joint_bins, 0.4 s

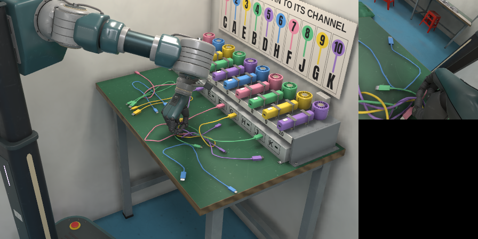R joints 71 63 -107 101 -87 86 48, 338 -318 25, 7 -15 -99, -99 11 -9, 0, tips 17 40 106, 20 49 107, 7 45 63, -10 41 57, -22 41 51. Torso joints 757. Base. Camera -606 -1108 892, 64 54 -55, 64 -76 0

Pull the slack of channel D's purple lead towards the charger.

138 120 124 113 136 133 118 1 128 128 128 128 128 128 128 128 128 128 130 127 128 129 127 128 128 128 128
